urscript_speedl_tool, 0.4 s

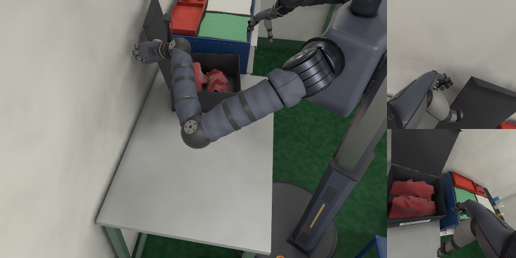R 287 752 1236, 0 100 0, -75 0 66, 96, tips 15 -9 124, 21 103 125, 4 103 125, -13 103 122, -28 102 104. L -168 691 1067, -9 46 88, 98 -14 17, 67, tips 15 -6 124, 21 -89 126, 4 -87 126, -13 -88 122, -27 -87 109. Base. Camera 1055, 0 74 68, 100 0 0

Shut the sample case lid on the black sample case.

speedl(in_tool([0.001, 0.000, 0.000, 0.00, 0.00, 0.00]), a=5) # right
rq_move(0) # right
set_thumb([0.000, 0.000, 0.000]) # right
set_index([0.000, 0.000, 0.000]) # right
set_middle([0.000, 0.000, 0.000]) # right
set_ring([0.000, 0.000, 0.000]) # right
set_little([0.000, 0.000, 0.000]) # right
speedl(in_tool([0.026, 0.014, 0.053, 0.00, 0.00, 0.00]), a=5) # left
rq_move(168) # left
set_thumb([0.000, -0.031, 0.000]) # left
set_index([0.000, 0.035, 0.000]) # left
set_middle([0.000, 0.028, 0.000]) # left
set_ring([0.000, 0.029, 0.000]) # left
set_little([0.000, 0.020, 0.000]) # left
set_base([0.000, 0.000, 0.000])
